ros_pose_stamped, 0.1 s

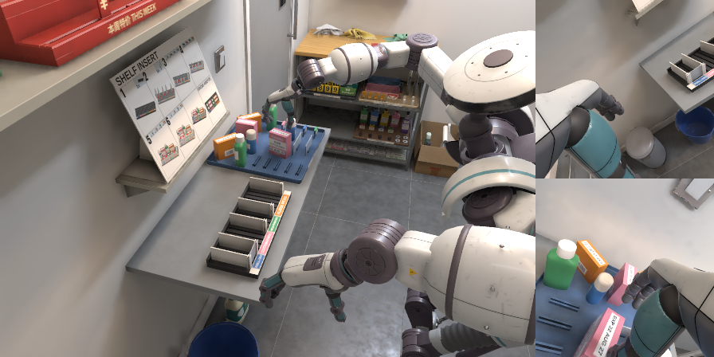R 777 -379 147, 1 0 -100, 98 -21 1, 74, tips 22 11 153, 30 104 154, 6 105 154. L 439 506 262, 0 0 -100, -100 0 0, 119, tips 22 14 152, 30 -130 154, 6 -130 154. Base. Camera 342 1014 972, 26 -75 -61, -95 -33 0
right_pose: {position: {x: 0.7768, y: -0.3794, z: 0.1472}, orientation: {x: 0.778, y: 0.628, z: 0.004, w: 0.003}}
right_gripper: {position: 0.0735}
right_thumb: {thumb_x: 0.0217, thumb_y: 0.0110, thumb_z: 0.1531}
right_index: {index_x: 0.0300, index_y: 0.1044, index_z: 0.1545}
right_middle: {middle_x: 0.0058, middle_y: 0.1055, middle_z: 0.1543}
left_pose: {position: {x: 0.4385, y: 0.5057, z: 0.2621}, orientation: {x: 0.707, y: -0.707, z: 0.000, w: 0.001}}
left_gripper: {position: 0.1190}
left_thumb: {thumb_x: 0.0215, thumb_y: 0.0137, thumb_z: 0.1519}
left_index: {index_x: 0.0299, index_y: -0.1297, index_z: 0.1536}
left_middle: {middle_x: 0.0058, middle_y: -0.1302, middle_z: 0.1545}
base: {forward: 0.0000, left: 0.0000, turn_left: 0.000}

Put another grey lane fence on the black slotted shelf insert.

right_pose: {position: {x: 0.7794, y: -0.3847, z: 0.1476}, orientation: {x: 0.770, y: 0.638, z: 0.004, w: 0.002}}
right_gripper: {position: 0.0642}
right_thumb: {thumb_x: 0.0217, thumb_y: 0.0152, thumb_z: 0.1531}
right_index: {index_x: 0.0300, index_y: 0.0994, index_z: 0.1545}
right_middle: {middle_x: 0.0058, middle_y: 0.1028, middle_z: 0.1543}
base: {forward: 0.0000, left: -0.0001, turn_left: 0.000}
